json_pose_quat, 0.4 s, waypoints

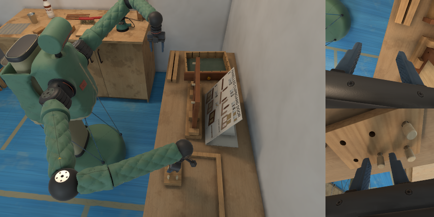R 710 -523 55, -31 3 -95, -9 -100 0, 34. L 621 198 302, 0 0 -100, 100 -8 0, 64. Base. Camera 721 -1030 1096, -4 66 -75, 100 3 -3
{"right": {"position": [0.710, -0.523, 0.055], "rotation": [0.009, -0.986, 0.044, 0.158], "gripper": 0.034}, "left": {"position": [0.621, 0.198, 0.302], "rotation": [0.000, 0.735, 0.678, -0.001], "gripper": 0.064}, "base": [0.000, 0.000, 0.000]}

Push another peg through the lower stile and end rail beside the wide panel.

{"right": {"rotation": [0.009, -0.987, 0.044, 0.156], "gripper": 0.000}}
